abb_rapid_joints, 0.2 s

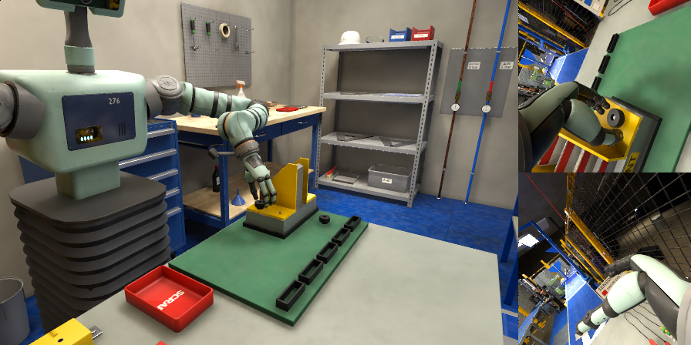R joints 30 114 30 143 -141 85 -36, 387 -234 523, 82 57 -8, 57 -82 -2, 81, tips 13 -10 103, 18 89 104, 3 90 105. L joints 58 63 -57 126 68 -89 77, 469 172 89, 7 15 -99, -92 38 0, 38, tips 13 -14 104, 18 -65 106, 3 -65 105. Torso joints 257. Base. Camera 880 -461 401, -53 80 -30, 83 55 0
T_ROB_R: MoveAbsJ [30.2,113.6,29.6,142.9,-140.7,84.9,-36.2], vmax, fine, tool0;
T_ROB_R: g_MoveTo 80.6;
T_ROB_R: Set_thumb [12.6,-10.3,103.3];
T_ROB_R: Set_index [17.8,89.0,104.3];
T_ROB_R: Set_middle [3.4,89.6,105.3];
T_ROB_L: MoveAbsJ [58.3,62.8,-56.7,126.0,67.9,-88.9,77.3], vmax, fine, tool0;
T_ROB_L: g_MoveTo 38.1;
T_ROB_L: Set_thumb [12.9,-14.0,104.3];
T_ROB_L: Set_index [17.5,-64.6,105.7];
T_ROB_L: Set_middle [3.5,-64.7,105.3];
Set_torso [256.8];
Set_base [0.0,0.0,0.0];

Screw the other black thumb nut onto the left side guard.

T_ROB_L: MoveAbsJ [61.6,64.0,-55.1,126.2,72.9,-90.1,76.7], vmax, fine, tool0;
T_ROB_L: g_MoveTo 38.5;
T_ROB_L: Set_thumb [13.2,-13.7,104.3];
T_ROB_L: Set_index [17.5,-64.7,105.7];
T_ROB_L: Set_middle [3.5,-64.6,105.3];
Set_base [0.0,-0.1,0.0];
